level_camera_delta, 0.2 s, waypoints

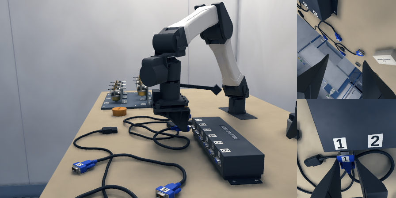R 97 244 797, -2 99 14, 12 14 -98, 34. L 226 166 383, -73 60 32, 8 54 -84, 75. Camera 283, 0 20 98, 100 2 0

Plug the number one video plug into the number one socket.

R502501499501500499490
